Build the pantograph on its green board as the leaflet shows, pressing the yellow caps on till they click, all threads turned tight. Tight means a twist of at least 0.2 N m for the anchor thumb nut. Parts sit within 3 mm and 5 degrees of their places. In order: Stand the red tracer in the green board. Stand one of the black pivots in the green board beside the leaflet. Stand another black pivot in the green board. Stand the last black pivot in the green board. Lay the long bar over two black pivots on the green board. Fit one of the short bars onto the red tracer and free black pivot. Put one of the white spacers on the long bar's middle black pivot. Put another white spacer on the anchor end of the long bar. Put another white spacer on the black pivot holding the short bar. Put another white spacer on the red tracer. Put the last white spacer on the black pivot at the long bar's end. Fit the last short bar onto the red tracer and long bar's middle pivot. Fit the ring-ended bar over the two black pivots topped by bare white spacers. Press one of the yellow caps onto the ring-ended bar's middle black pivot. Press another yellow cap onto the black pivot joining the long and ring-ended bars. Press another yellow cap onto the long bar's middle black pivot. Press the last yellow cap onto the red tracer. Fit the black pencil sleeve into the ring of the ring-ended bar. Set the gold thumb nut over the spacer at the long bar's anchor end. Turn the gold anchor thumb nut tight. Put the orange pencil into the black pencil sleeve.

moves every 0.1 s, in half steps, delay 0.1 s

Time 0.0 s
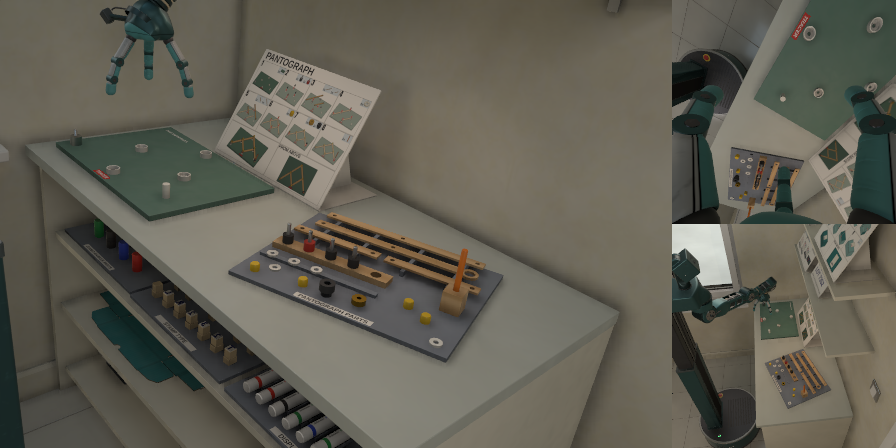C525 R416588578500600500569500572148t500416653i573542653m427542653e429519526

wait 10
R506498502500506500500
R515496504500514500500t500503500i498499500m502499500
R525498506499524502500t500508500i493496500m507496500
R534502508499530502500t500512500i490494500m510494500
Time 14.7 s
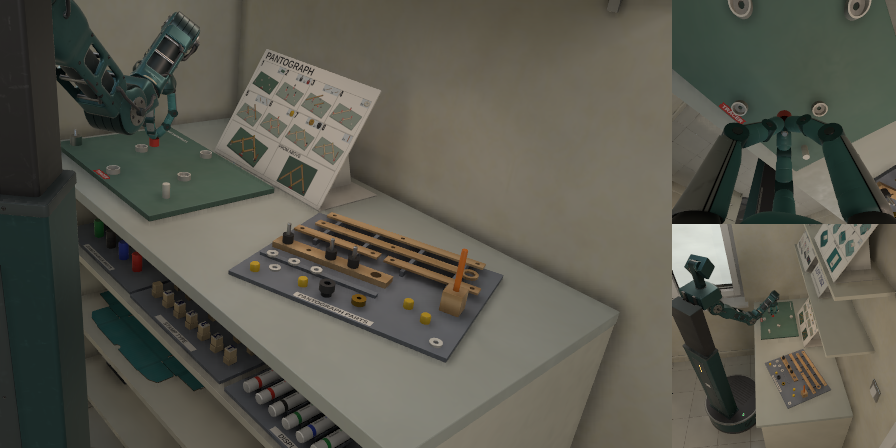C525 R410623609500600499589500454003t500491652i509505652m491505652e411590539

B519500500
hold
hold
R491480488 B500500500
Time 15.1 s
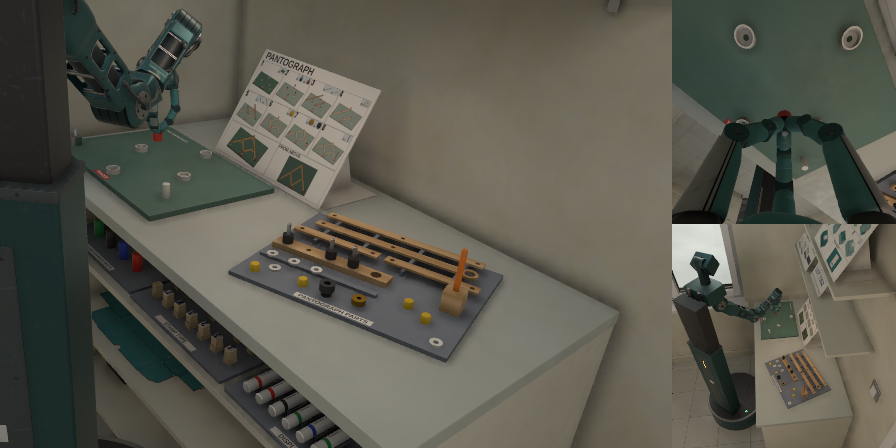C525 R410622615500600500589500454003t500491652i509505652m491505652e410590548

R478470483500498500500
R455478474500494500500
R434494461500490500500
R429514452500490500500
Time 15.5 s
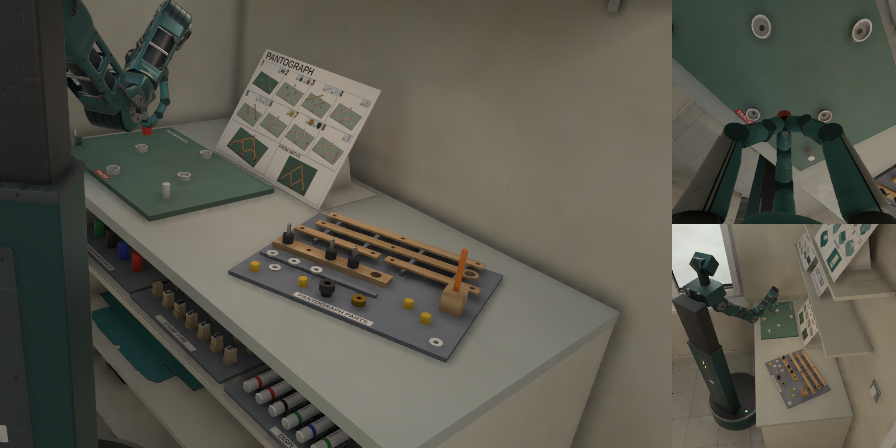C525 R403618611500600500590500457003t500491652i509505652m491505652e408591547

R434534451500492500500
R452544461499494502500
R470544477499496502500
R483534490
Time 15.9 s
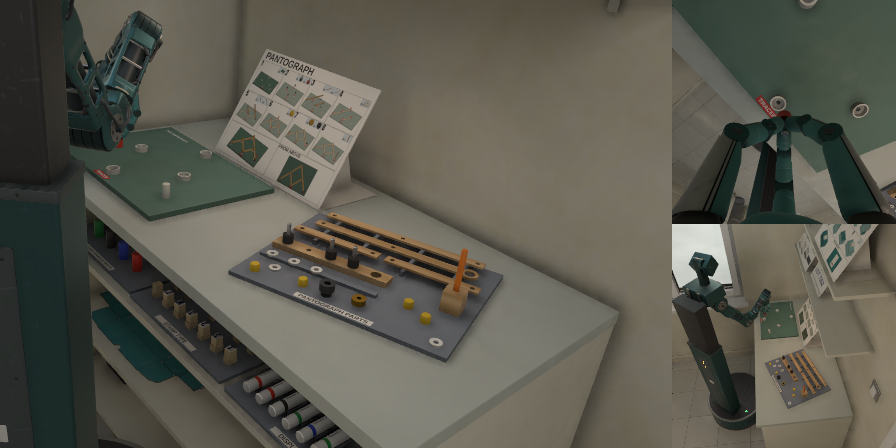C525 R391625601500600500593500462003t500491652i509505652m491505652e401599539

R491524496500498500500
R497514498
R500508497
hold
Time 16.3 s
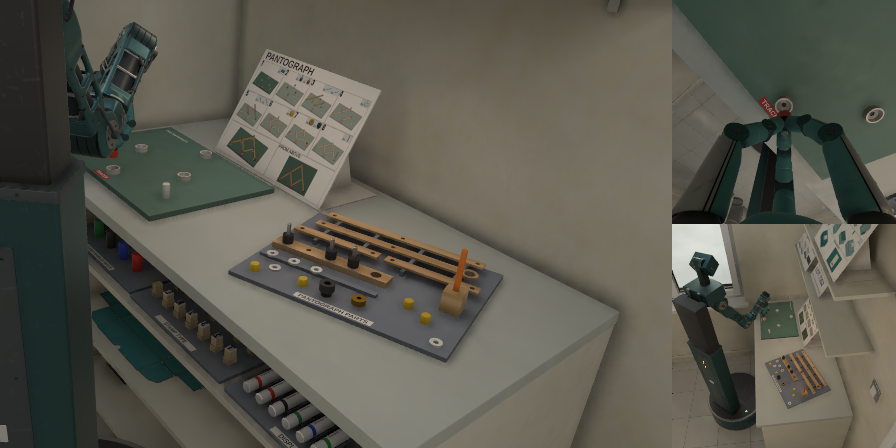C525 R389630600500600500593500464003t500491652i509505652m491505652e399601535

hold
hold
R500502503
R499506504
R498508506
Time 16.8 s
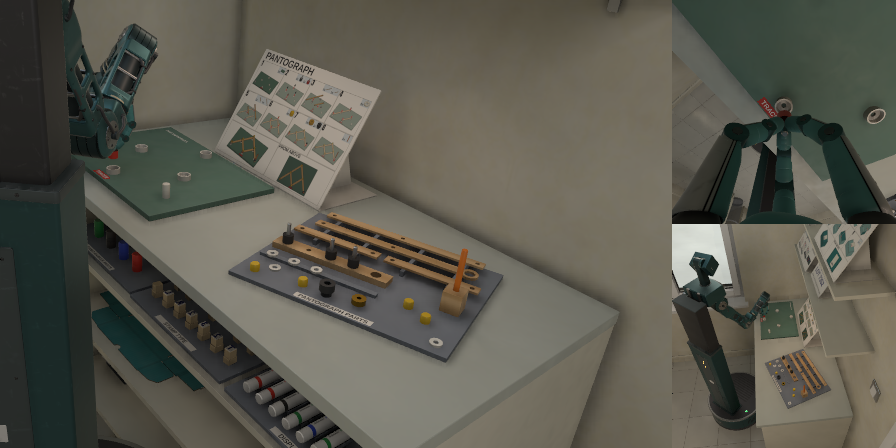C525 R389630601500600500593500463003t500491652i509505652m491505652e399601535

R498510503
R499510502
R500512500
R500512500
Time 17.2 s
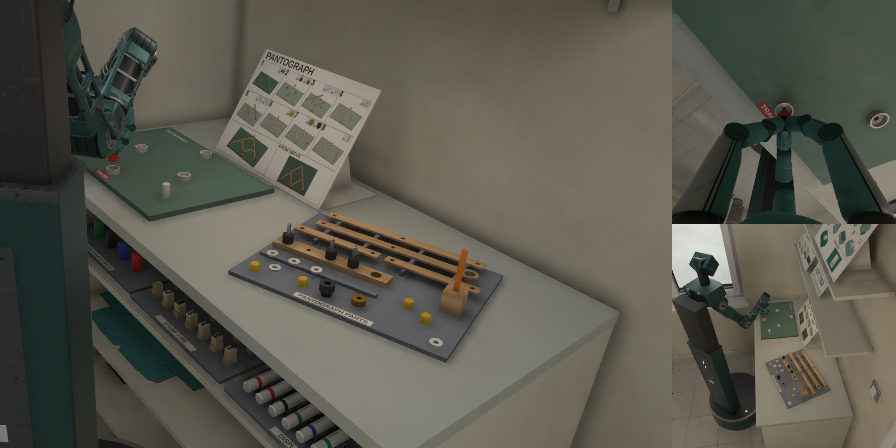C525 R389633601500600500593500463003t500491652i509505652m491505652e399602535

R500512500
R500510500
R500510500
R500510500
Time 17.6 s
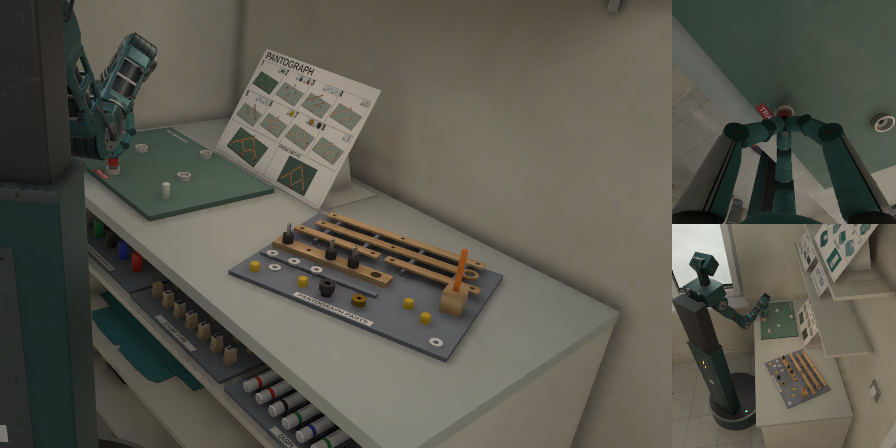C525 R389636601500600500593500463003t500491652i509505652m491505652e399602534

R500512500
R500512500
R501510498
R501506498
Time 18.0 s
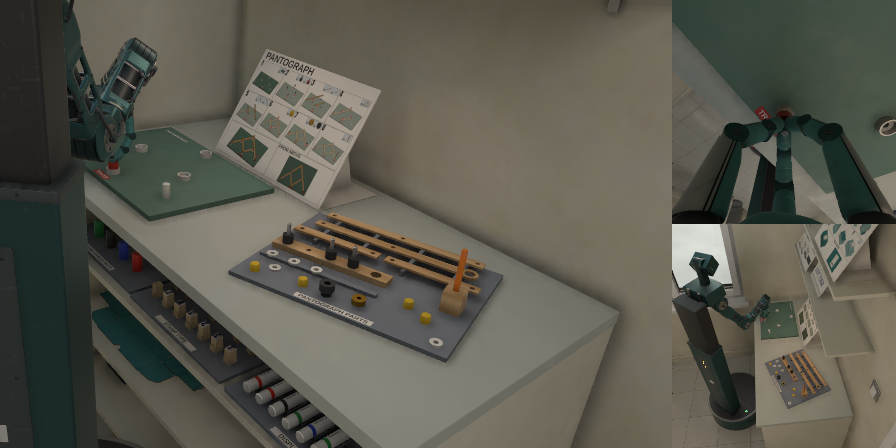C525 R389638601500600500593500463003t500491652i509505652m491505652e399602533

hold
hold
Rt500507496i491496495m507495496
Rt500503499i496498499m503498499
Rt500499500i501500500m499500500
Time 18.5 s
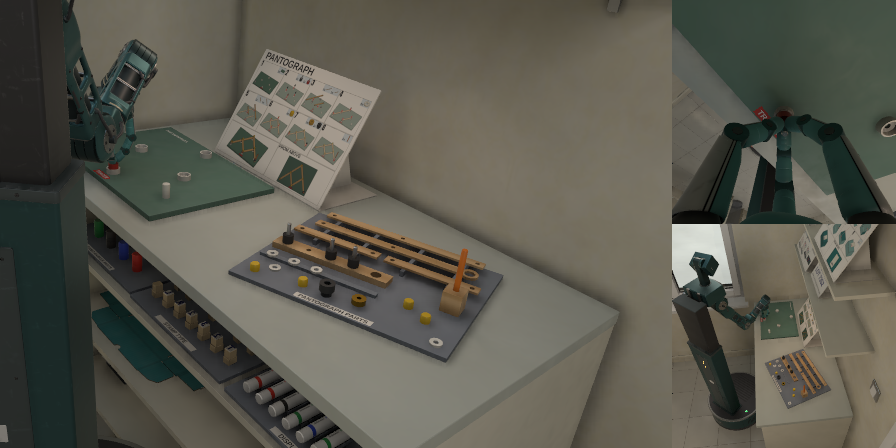C525 R389638601500600500593500463003t500491652i509505652m491505652e399603533

hold
Rt500498499i501501499m499501499
Rt500498500i502501500m498501500
Rt500494500i504503500m495503500
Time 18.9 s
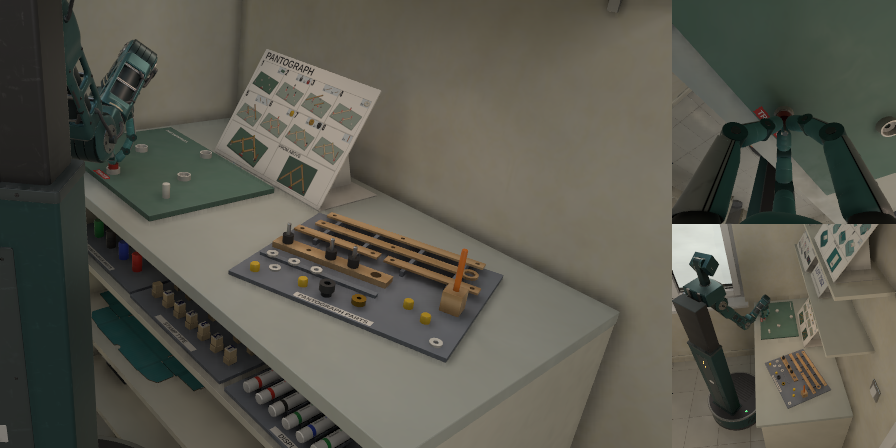C525 R389638601500600500593500463007t500489652i510506653m490506652e399603533

Rt500494500i505503500m495503500
Rt500495500
hold
R500498500
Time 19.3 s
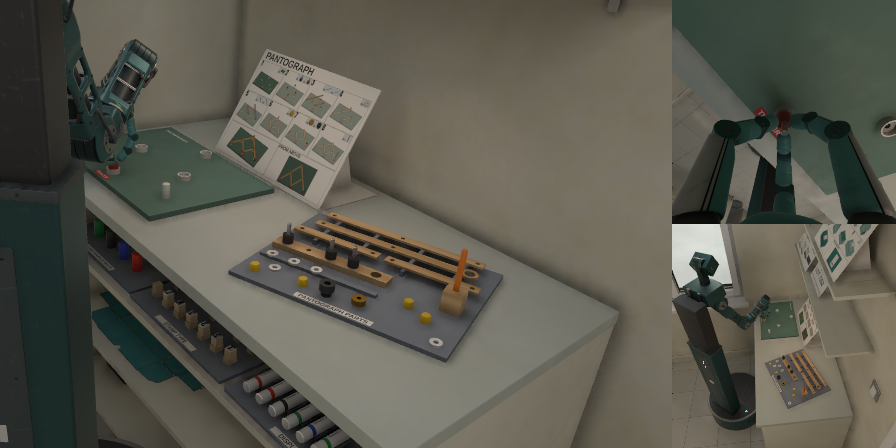C525 R389638601500600500593500463019t500482652i515509652m485509652e399603533

R500484500
R503466500
R519456492500506500500
R542456481500512500500
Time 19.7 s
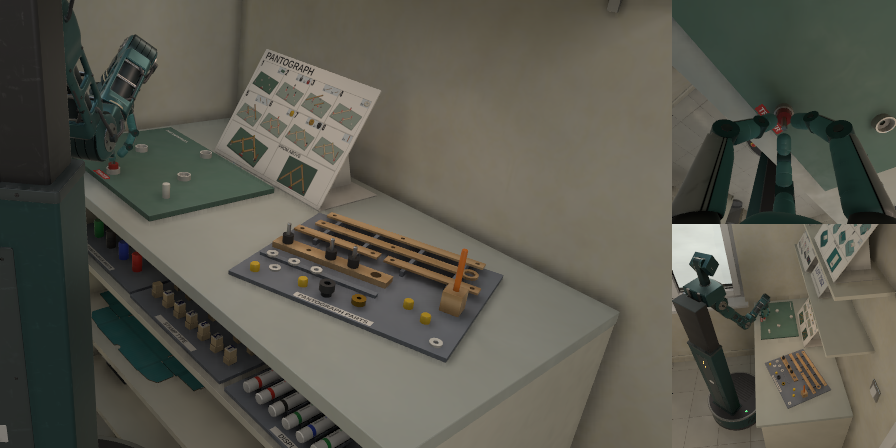C525 R389635601500600500593500463020t500482652i516509652m484509652e399602534

R570468467501518498500
R590482457503524500500
R599494452503526500500
R599500452503526500500
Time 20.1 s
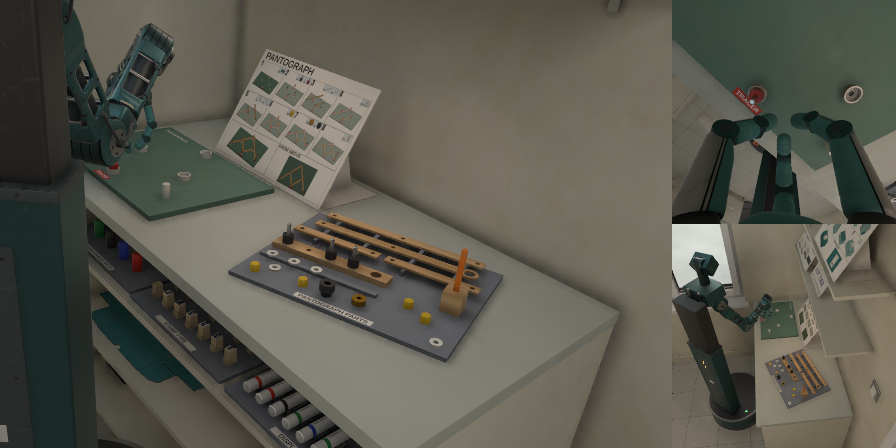C525 R403628595500600502587501452020t500482652i516509652m484509652e404604530

R598506453503526500500
R599508452503526500500
R599508452501526498500
R597508450501524498500
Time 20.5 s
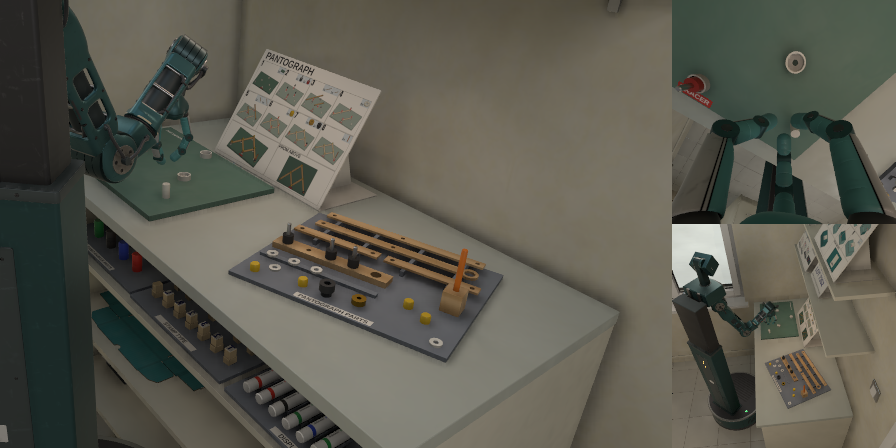C525 R427629583500600505575503433020t500482652i516509652m484509652e412607519

R596508449503524500500
R597506448503524500500
R597504448501524498500
R595502446501524498500
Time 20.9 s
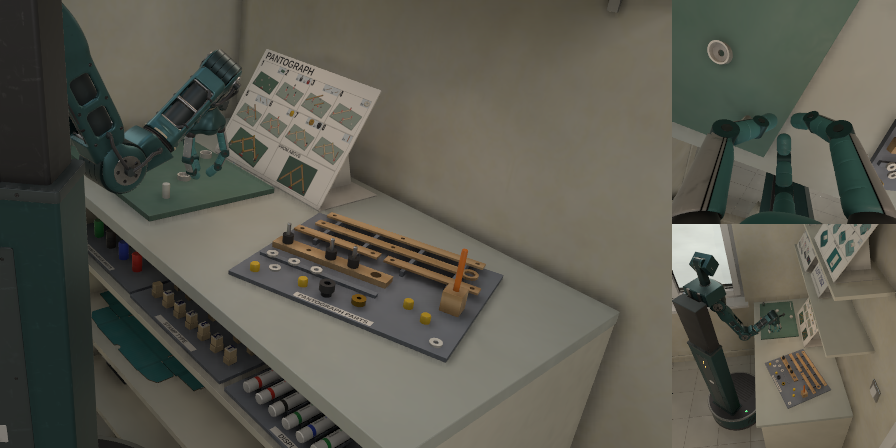C525 R446630573501600507563505422020t500482652i516509652m484509652e417607515

R595502446500524500500
R594500445500524500500
R593496442500524500500
R593492442500524500500
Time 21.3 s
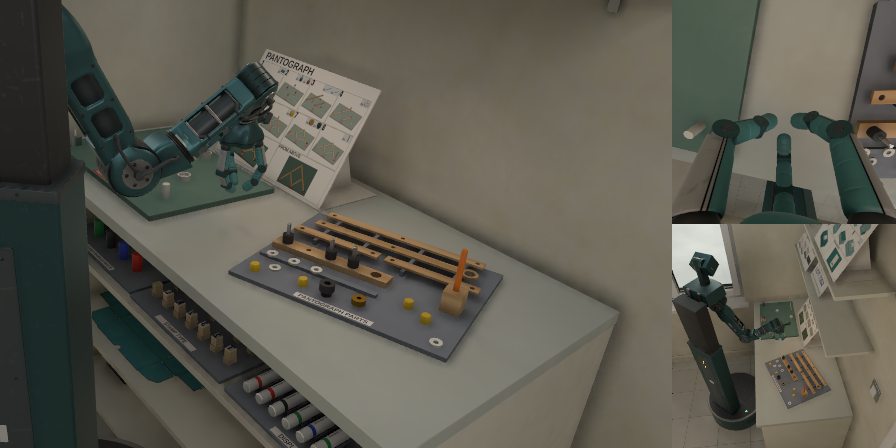C525 R467630561502600507548505412020t500482652i516509652m484509652e425606511

R592490441497522500500
R590488440497520500500
R588486439497520500500
R588484436497522500500
